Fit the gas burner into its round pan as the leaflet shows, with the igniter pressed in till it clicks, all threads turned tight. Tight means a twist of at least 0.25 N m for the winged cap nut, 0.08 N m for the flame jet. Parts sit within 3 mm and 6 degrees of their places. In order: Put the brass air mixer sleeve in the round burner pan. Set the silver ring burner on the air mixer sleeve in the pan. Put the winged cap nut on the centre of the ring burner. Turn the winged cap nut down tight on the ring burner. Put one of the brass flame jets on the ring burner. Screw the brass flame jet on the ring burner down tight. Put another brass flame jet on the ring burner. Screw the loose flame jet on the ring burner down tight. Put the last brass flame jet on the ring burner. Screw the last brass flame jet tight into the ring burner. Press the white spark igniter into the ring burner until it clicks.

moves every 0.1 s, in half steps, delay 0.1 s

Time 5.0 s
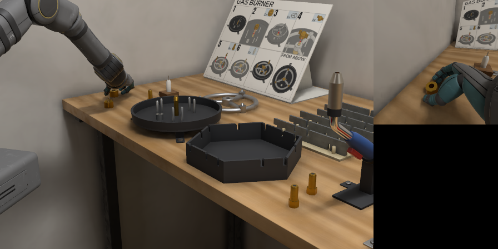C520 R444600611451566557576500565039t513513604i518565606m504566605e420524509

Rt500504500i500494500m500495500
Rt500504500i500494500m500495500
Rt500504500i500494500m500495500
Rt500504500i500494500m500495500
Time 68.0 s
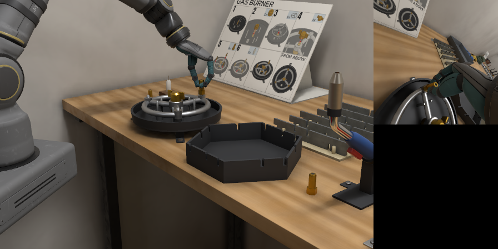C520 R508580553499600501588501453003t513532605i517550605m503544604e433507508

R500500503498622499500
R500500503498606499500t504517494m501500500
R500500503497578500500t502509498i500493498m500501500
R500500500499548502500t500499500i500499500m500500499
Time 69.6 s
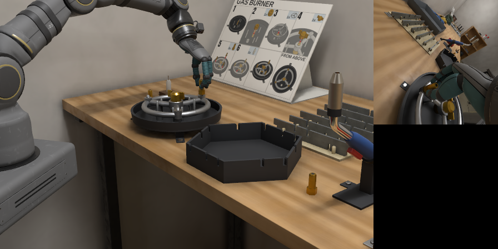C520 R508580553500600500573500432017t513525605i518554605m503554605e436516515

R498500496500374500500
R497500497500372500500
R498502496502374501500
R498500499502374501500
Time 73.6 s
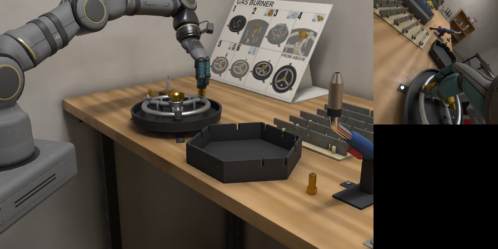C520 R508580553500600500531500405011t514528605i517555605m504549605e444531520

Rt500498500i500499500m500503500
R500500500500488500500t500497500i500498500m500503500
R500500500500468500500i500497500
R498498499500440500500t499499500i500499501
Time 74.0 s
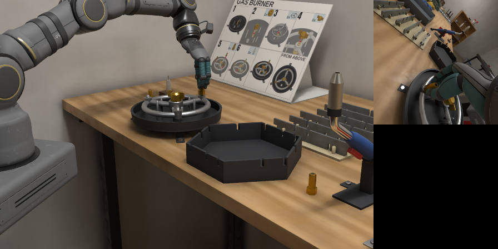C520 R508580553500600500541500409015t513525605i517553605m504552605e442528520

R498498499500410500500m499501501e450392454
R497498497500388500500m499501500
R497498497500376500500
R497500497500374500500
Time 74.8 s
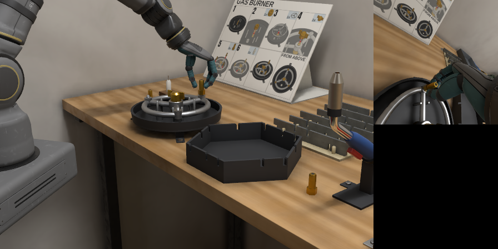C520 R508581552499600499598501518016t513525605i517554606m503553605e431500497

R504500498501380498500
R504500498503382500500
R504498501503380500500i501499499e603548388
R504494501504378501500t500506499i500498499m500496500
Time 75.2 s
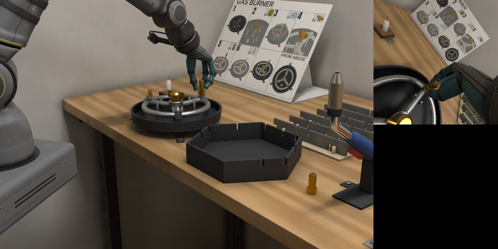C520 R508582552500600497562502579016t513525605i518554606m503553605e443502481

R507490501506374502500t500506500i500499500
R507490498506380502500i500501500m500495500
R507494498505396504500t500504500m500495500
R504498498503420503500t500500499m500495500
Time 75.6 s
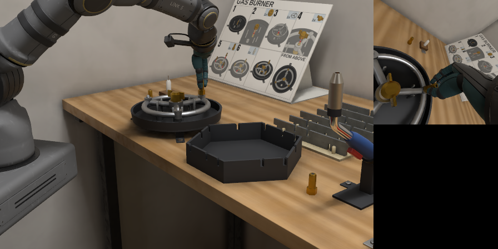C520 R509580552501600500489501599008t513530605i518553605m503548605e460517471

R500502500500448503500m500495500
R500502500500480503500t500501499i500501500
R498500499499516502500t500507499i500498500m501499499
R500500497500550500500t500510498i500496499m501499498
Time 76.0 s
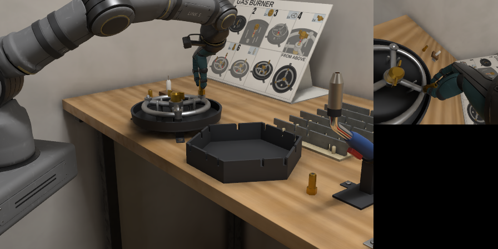C520 R509580552500600500480500598006t513531604i518553605m503546606e463523473

R497500497500584500500
R496502499500608500500t501509497i500496499m500497498
R494502500500622500500t501510497i499495499m500495498
R496504502500624500500t502511496i499494498
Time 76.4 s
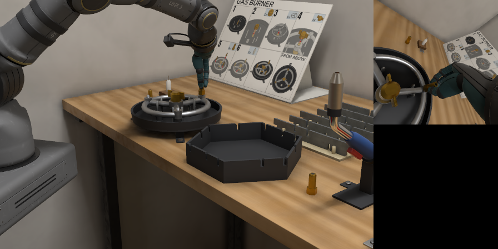C520 R508580552500600499533501594005t512533604i518552605m503547605e452508473

R496502502500620500500t503512496i499493498m500494498
R497500503500616500500t503513494i500492497
R497498503501616498500t503514495i500491497
R499498504501618498500i499490497m501496498e440500588
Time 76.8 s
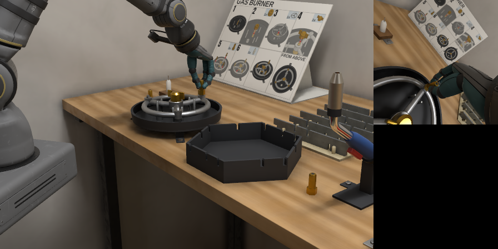C520 R508581552498600499586502550002t512534603i518553605m503544605e435499490

R502498504500622497500
R505498504498626496500
R505498504497628497500
R505498504497628497500
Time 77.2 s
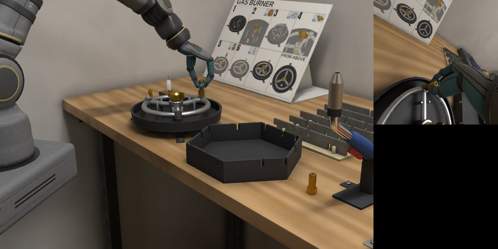C520 R508580553499600501598502479002t513534604i518552605m504543604e431503504

R506498502497628497500
R504500501497626497500t503515494m500499500
R504500501497612500500
R503500500497592500500t502513495i499493497
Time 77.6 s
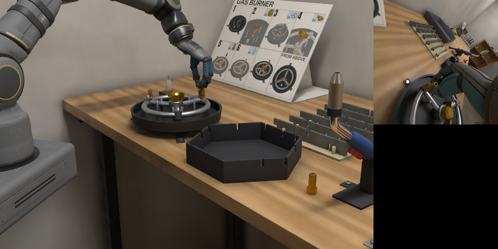C520 R508580553500600501558501418002t513533604i518552605m503543605e437519517

R503500500499562502500t501505498i500497499m500500499
R503500497500538500500t500499500i501500500
Rt500499500i500501500m500501500
Rt500498500i500502500m500502500
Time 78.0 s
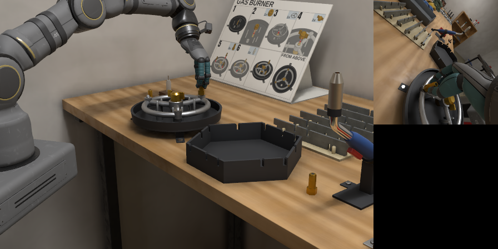C520 R508580553500600501531501405005t512531605i518553605m503544604e443530520

Rt501498500i499503500m500503500
Rt501495500i500504500m500507500
Rt501494500m500510501
R500500500499498502500t500496500i500501500m501510501
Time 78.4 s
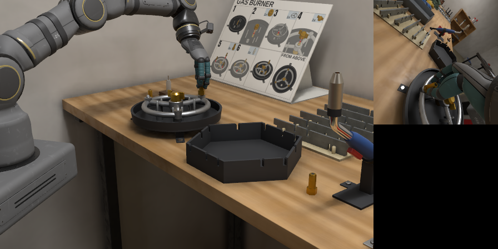C520 R508580553500600501531501405015t513526605i518557605m503550604e443531520

R499500502499482502500i500498500m500505501
R499498502500458500500i500497501m500501501
R498498499500426500500i500497500m500499500
R497498497500398500500i500498500e443386449
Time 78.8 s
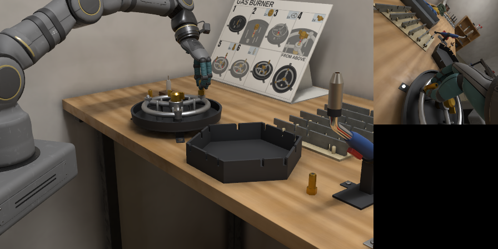C520 R509580553500600501550501414018t513525605i518555606m503555605e439522518

R497498497500382500500m500499500
R497500497500376500500
R497500497500374500500
R497502497500374500500
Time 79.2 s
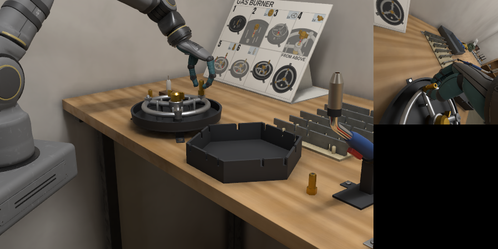C520 R508580553499600500595501469017t513525605i518554605m503554605e431505506

R500500497501374498500
R501502498502376501500
R501500498502380501500
R504500498500382500500
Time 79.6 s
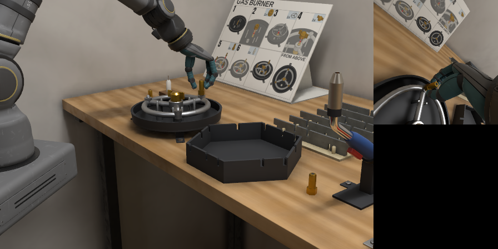C520 R508581552499600499591502542017t513525605i518554605m503554605e433499492

R506498500503382500500e592526392
R504498501503380500500t500501500m500499500
R506492502506378502500t500505500m500495500
R504490501506376502500m500495500
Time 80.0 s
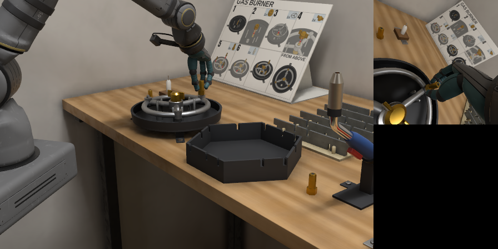C520 R508581552501600497540502591015t513526605i518554605m503552605e449506476

R506492500506386502500t500505500m500495500
R505496497505402504500t500505500m500494500
R504500498503432503500t500504499i500497499m500498499
R501502498502460501500t501509496i500494498m500497498
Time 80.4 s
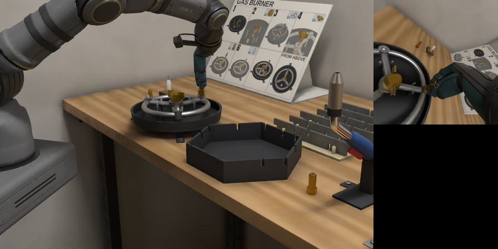C520 R509580552500600500481500598008t513530605i518553605m503548606e462521473

R500502500500496500500t501514494i499491497m500496497
R498500499500528500500
R498498499500566500500t499508497i499495499m501497498e464446477
R497498500500596500500i500495499
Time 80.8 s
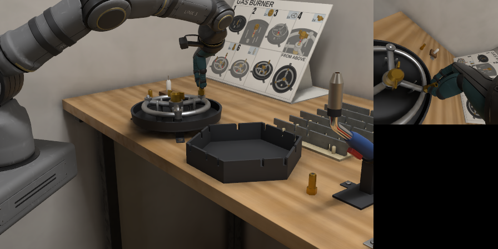C520 R509580552500600500491500600005t513532604i517551605m503548605e460518471

R497500500499616502500
R497502500499622502500t501509497i500494498
R497502500500622500500t502511496i499494498m500495498
R497502500500616500500t503512496i499493498m500494498
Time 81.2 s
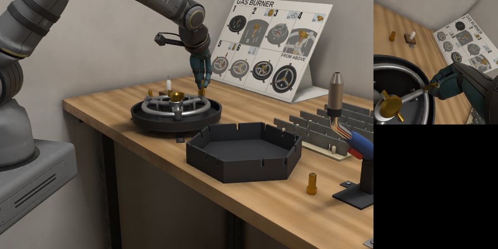C520 R508581552499600499557501582005t512532603i518550605m504549605e445503479

R497500500501614498500
R499498502500614500500i499492497
R500498503498618499500m500494497
R502498501497624497500e471526583
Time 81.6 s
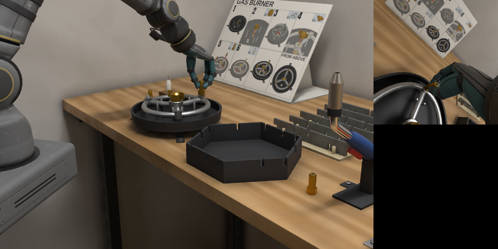C520 R508581553498600501598502518005t512533603i518551605m503548605e431499495

R502498501497626497500
R503498500497628497500
R503498500497626497500m501496499
R502498501497626497500t502512495
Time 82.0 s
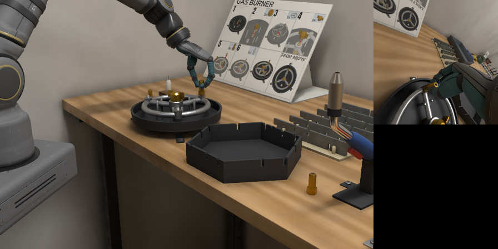C520 R508581553499600501588501453004t513532604i518550604m503546604e432508509

R502500501498620499500t502514495i500491497
R502500501498604499500
R500500500500580500500t501509497i499495498m500498499
R500500500500550500500t500501500i499500500m500499500
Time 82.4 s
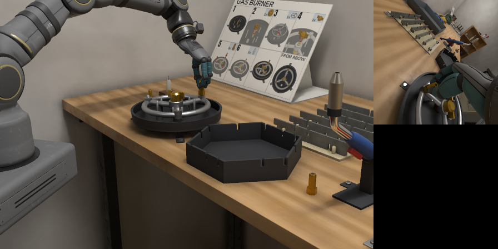C520 R508581553501600500542500409005t512532604i518550605m504547605e440526520

R501500498502528501500t500499500i499501500m500501500
Rt500498500i500501500
R500500500t501498500i500502500m500502500
Rt501498500i500502500m500503500
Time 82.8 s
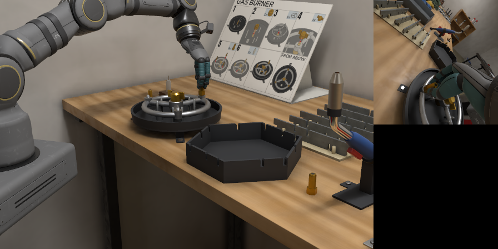C520 R508581553500600501531501405011t513528604i518553605m504550605e443531520

Ri500502500
hold
R500500500500492500500t500498500m500503500
R500500500500472500500t500498500i500499500
R498498499500446500500t500498500
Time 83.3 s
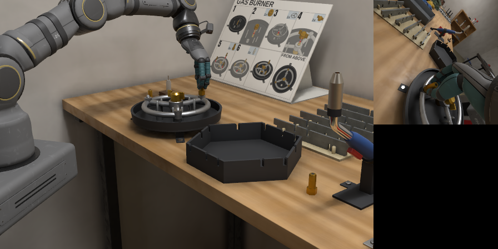C520 R508581553500600501539501408015t513526604i518554605m504553605e442529520

R500498497498414499500m500501500
R498498496500392500500
R497498497500378500500
R497500497500376500500e465410420
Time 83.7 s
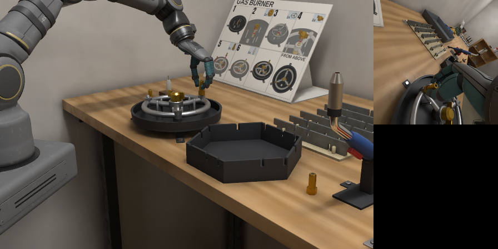C520 R508580553500600500586500450015t513525604i518553605m504553605e432511513

R497500497500374500500
R498502499500374500500
R498500499502374501500
R500502500502376501500
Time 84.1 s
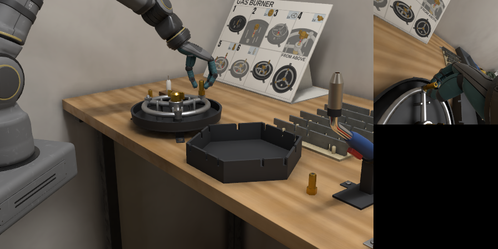C520 R508581552499600499599501514016t513525604i518553605m504553605e430500498

R501500498501380498500
R504500498501384498500
R506498500503382500500i500500501
R506496500503380503500t500503500i500501500m500497500
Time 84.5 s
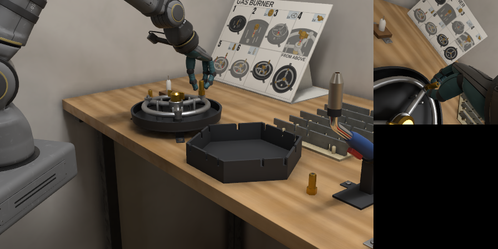C520 R508582552500600497565502576016t513525604i518554605m504553605e441501483

R507492501506376502500t500505500m500495500e612588409
R506490500506378502500i500501500e603602441
R506494500506392502500t500504500m500500499
R504498498503414503500t500501500m500499500
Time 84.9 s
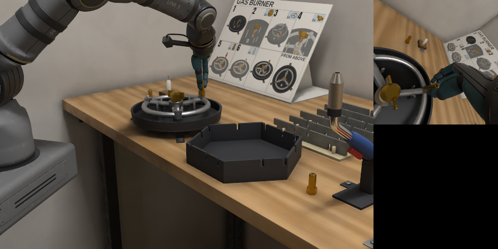C520 R508580552501600500492500600011t513529605i518555605m503550605e459516471

R501500498502444501500t500507498i500495499m500498499
Rt501512495i499492497m500495498
R500500500499508502500t501515494i499491497m500495498
R500500500499542502500t501510496i500495498
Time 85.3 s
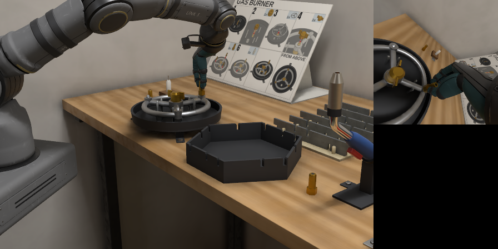C520 R509581552500600500479500598005t513532604i517552604m503548604e463522473

R497498500500580500500t501511496i500494498
R497500500500606500500t501512495i500493498
R496502502500620500500t501513495m500496499
R497502500500622500500
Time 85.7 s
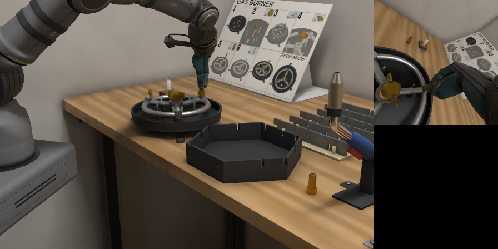C520 R508581552500600499531501595005t513533603i518551604m503548605e452508473

R497502500500620500500i499493498
R499500502501616498500
R499500502501614498500i499492498m501495498
R500498503501616498500
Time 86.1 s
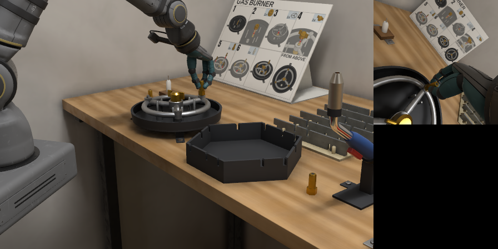C520 R508581552499600500585501552004t513533603i518552605m503547605e435499490

R502498504498620499500e457516587
R503498503497624497500i499490497
R503498503497626497500
R503498503497628497500
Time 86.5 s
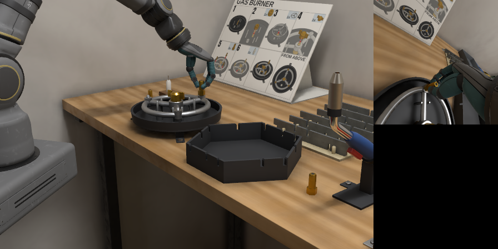C520 R508581553499600501598501482004t513533603i518551605m503547605e430503504

R503500503498628499500
R503500500498626499500
R503500500498612499500
R503500500497596500500i499493497
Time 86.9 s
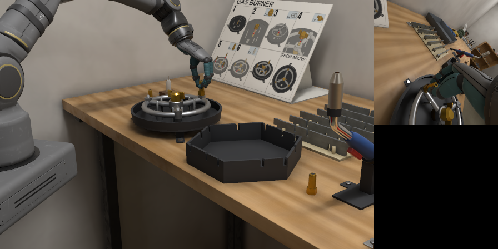C520 R508581553500600501560500420004t513532604i518551605m503547605e436518518

R501500498499568502500t501506498i500497499m500498499
R501500498500542500500t501500500i500501500m500500499
Rt501499500i500501500m500501500
R498500499500508500500t501498500i500502500m500502500
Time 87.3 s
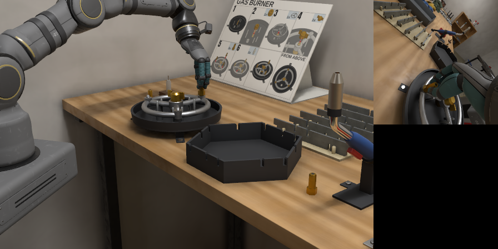C520 R508581553501600500532500405007t512530604i518552605m503548605e442531521

R500500500t500498500i500502500m500503500
Ri500502500
Rt500499500i500501500
Rt500498500m500503500
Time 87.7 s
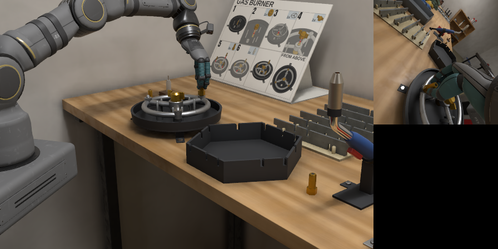C520 R508581553500600500531500405012t513528604i518554605m503551605e443532521

R500498500500484500500t500498500i500499500
R500498500500462500500t500498500
R498498499500432500500t500498500
R498498496500404500500e444388455
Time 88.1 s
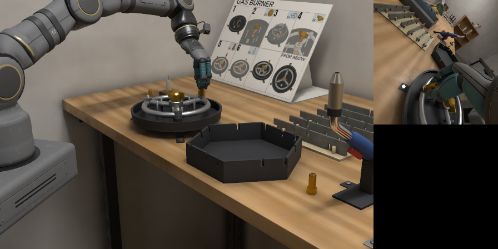C520 R509581553500600500554500416015t512526604i518553605m503553605e438524520

R498498496500386500500
R497498497500378500500m500501501
R497500497500376500500
R498502499500374500500
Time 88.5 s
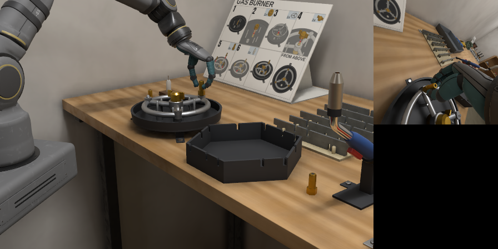C520 R508581552500600500596500473016t512525604i518553605m503554606e430506508

R498502499502374501500
R498502499502376501500
R501500498502378501500
R504500498501382498500i500500501
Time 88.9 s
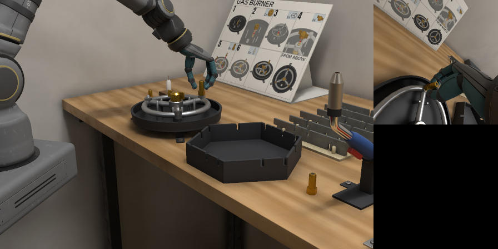C520 R507581552499600499592502538016t512525604i518554605m503554606e432499494

R506500500501384498500
R506498500503382500500
R504494501503378503500t500503501i500495500m500494500
R506490500505376504500i500493500e611592419
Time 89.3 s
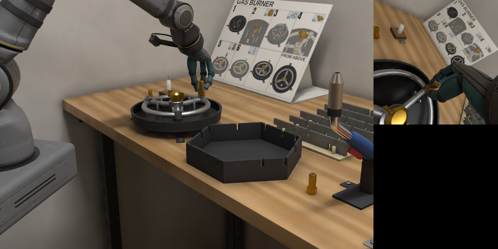C520 R508581552501600497536502593013t512526605i518551606m503551606e447504478

R506490500506384502500t500504500i500493499m500494499
R507494498505400504500t500506500i500492499m500499499
R504498498503426503500i500498499
R501500498502454501500t500504498i499495498m501498499
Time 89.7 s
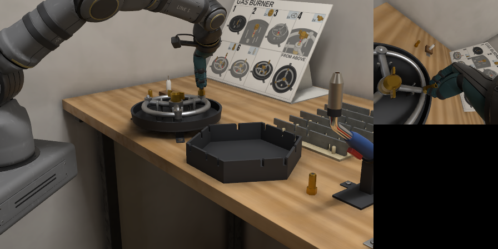C520 R508580552500600500480500598007t513529605i519549606m503549605e461519473

R501502498502488501500t500510496i498491496m501495499
R501502496500522500500t501515494i498487495m500493498
R501500496499558502500t500511496i499490496m500496498
R500500497499590502500t501512496i500489496
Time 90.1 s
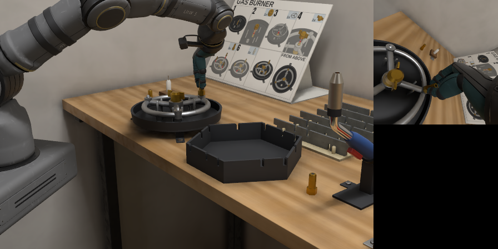C520 R508581552500600500495500600005t513530604i517548606m503547605e460518472

R500502497499612502500t501513495i500487495m501495498
R500502497500624500500t501514495i499487495
R500502497500624500500m500494497
R500502497501620498500t503514495m500493497
